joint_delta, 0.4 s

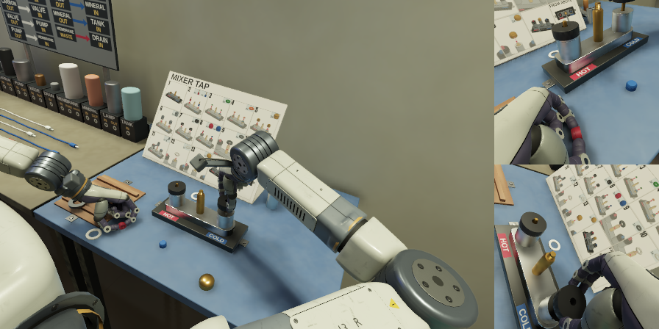R joints 83 43 -79 112 69 -66 31, 537 -77 119, 0 -1 -100, 76 64 0, 38, tips 15 19 124, 24 72 125, 6 71 125, -10 43 56, -22 42 51. L joints 92 71 -121 130 51 -24 67, 412 157 -2, -16 -44 -88, -94 34 0, 5, tips 18 -32 106, 18 -60 108, 6 -45 63, -10 -42 56, -22 -41 51. Torso joints 639. Base. Camera 38 -308 576, 79 31 -53, 43 -89 12

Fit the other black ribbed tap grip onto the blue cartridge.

R472501489500470521503485t504535489i498482496m499482494r500500500l500500500 L501498500498502501499495t500495498i501507497m500500500r500500501l500500500 B500500500
